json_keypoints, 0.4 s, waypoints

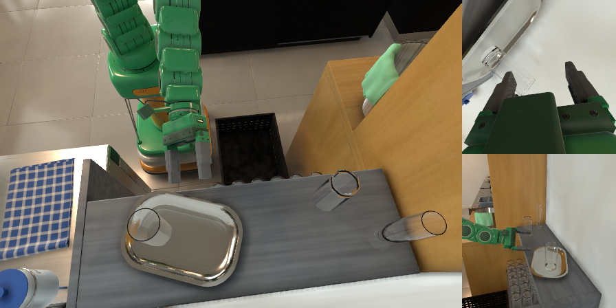R 670 208 129, 96 0 -27, 17 77 62, 82. Camera 870 278 670, -40 4 -91, 12 99 -1
{"arm": {"points": [554.2, 207.9, 161.7, 660.8, 168.5, 97.6, 678.6, 247.1, 160.8]}}

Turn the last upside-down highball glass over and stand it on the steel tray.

{"arm": {"points": [542.7, 298.9, 132.9, 650.4, 290.4, 59.8, 670.2, 308.6, 158.6]}}
